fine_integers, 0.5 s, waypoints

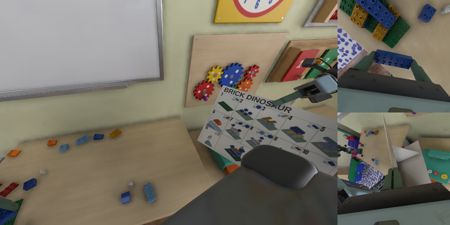R 288 -553 320, 43 59 -68, 32 -81 -50, 3. L 470 420 88, -1 0 -100, 40 -92 0, 94. Base. Camera 178 -40 564, 67 -36 -65, -47 -88 0
28846,-55327,31997,-24266,-2402,-7033,275,46977,42033,8823,30733,6424,-140,9447,0,0,0

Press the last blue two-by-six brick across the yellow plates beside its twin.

28814,-55339,32047,-24224,-2377,-7011,0,49537,49941,9222,31391,987,10,8448,-1,0,0
